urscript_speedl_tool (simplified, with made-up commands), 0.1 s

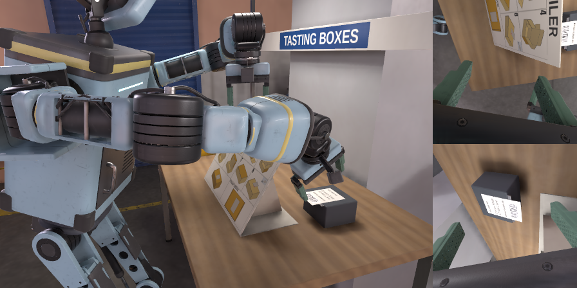R 254 327 665, 36 81 47, -81 52 -27, 110. L 81 161 783, 1 100 -1, 99 -1 -11, 80. Base. Camera 1326, -1 31 95, 100 4 0

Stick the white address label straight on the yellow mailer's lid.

right: speedl(in_tool([0.039, -0.103, 0.143, 0.15, -0.22, -1.16]), a=5)
right: rq_move(0)
left: speedl(in_tool([0.000, 0.000, 0.000, 0.00, 0.00, 0.00]), a=5)
left: rq_move(70)
set_base([0.000, 0.000, 0.00])
